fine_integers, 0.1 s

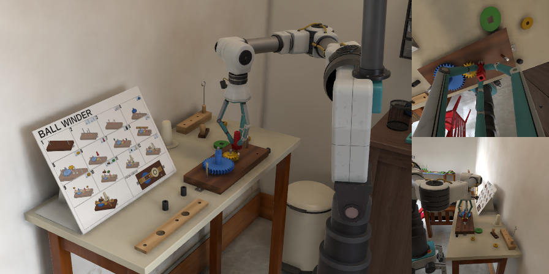R 378 -294 82, 0 0 -100, -95 -30 0, 16, tips 0 -12 199, 13 8 199, -14 9 199. Base. Camera 63 1324 869, 23 -88 -43, -97 -25 1
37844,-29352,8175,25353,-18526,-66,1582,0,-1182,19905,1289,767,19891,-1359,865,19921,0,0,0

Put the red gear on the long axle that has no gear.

37821,-29394,6449,25367,-18536,-39,119,-100,-418,19640,245,197,19490,-64,63,19423,-11,1,-1
